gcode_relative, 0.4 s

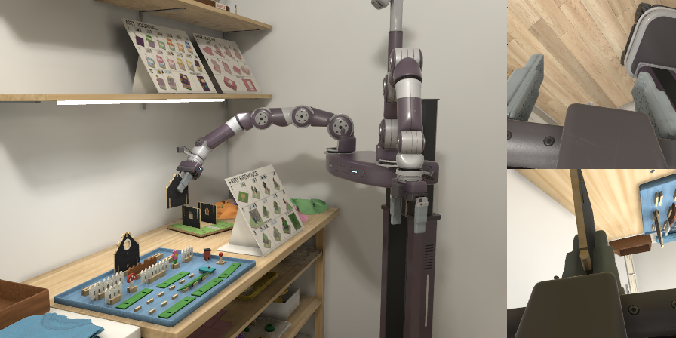R 695 -360 187, 58 38 -72, -54 84 0, 9. L 239 499 201, 0 0 -100, 0 -100 0, 94. Base. Camera 1110 1643 550, -34 -93 -14, -94 35 -1

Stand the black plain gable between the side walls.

T1 G91 G1 X-44.0 Y-74.9 Z12.3 A0.2 B-0.3 C-4.2 S0.0
T2 G91 G1 X-0.3 Y-0.3 Z0.2
